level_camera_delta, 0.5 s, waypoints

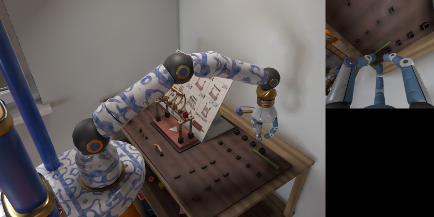R 347 694 777, 6 100 -3, 61 -1 79, 20, tips 0 -19 147, 15 9 147, -16 9 146. Base. Camera 833, -3 57 82, 100 6 0

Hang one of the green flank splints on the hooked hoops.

R541578474502537498500i500500500m500500500 B500500500
